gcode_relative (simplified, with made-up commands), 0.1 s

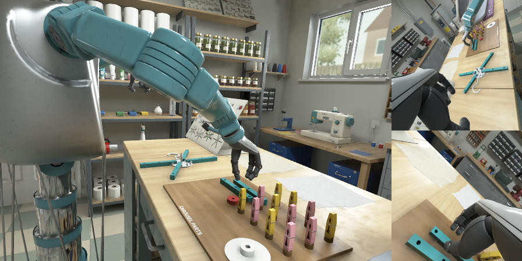R 453 -424 53, 0 0 -100, 97 -26 0, 24, tips 15 27 124, 21 66 126, 4 66 125. L 382 172 276, 0 0 -100, -49 87 0, 36, tips 15 -12 112, 15 -82 113, 6 -44 74. Base. Camera -95 -855 316, 62 76 -19, 78 -62 5

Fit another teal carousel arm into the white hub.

T1 G91 G1 X0.2 Y-0.3 Z-5.3 A0.0 B0.0 C0.0 S23.9
